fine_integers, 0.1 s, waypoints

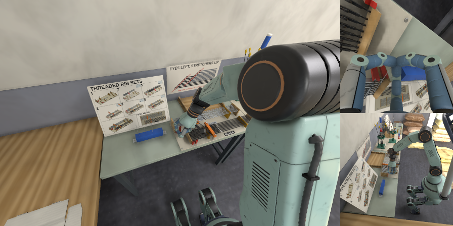R 420 20 47, -3 41 -91, 0 91 41, 0, tips 0 -7 133, 6 4 134, -6 4 134. Base. Head -18 45. Camera 86 185 586, 67 -22 -71, -31 -95 0
42000,2025,4724,179,-30421,-6455,0,0,-712,13314,605,389,13396,-620,376,13354,0,0,0,-3142,7851

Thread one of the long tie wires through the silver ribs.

41557,1955,4723,173,-30414,-6455,32,0,-304,13072,77,59,13008,-122,44,13004,-60,-57,4,-2978,7853
